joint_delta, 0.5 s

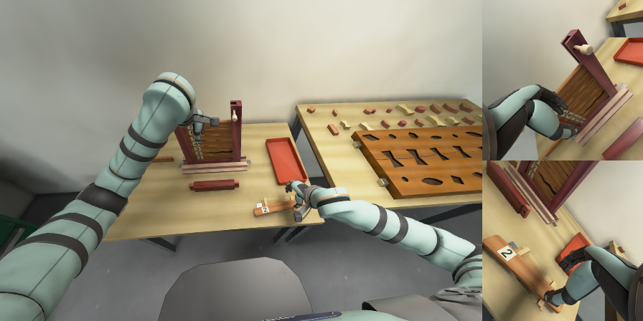R joints 12 60 -35 137 42 -86 83, 366 -229 800, 0 0 -100, 99 11 0, 49, tips 13 8 104, 18 70 105, 4 70 106. L joints 59 21 -26 109 85 -148 105, 519 72 990, -4 2 -100, -100 7 4, 30, tips 13 -18 105, 18 -61 106, 3 -61 105. Torso joints 229. Base. Camera 147 -10 1344, 59 -8 -80, -11 -99 2

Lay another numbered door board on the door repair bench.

R499500500501500500501499t499500499i500500500m500500500 L582482486288334749286501t501500500i499501500m500501500
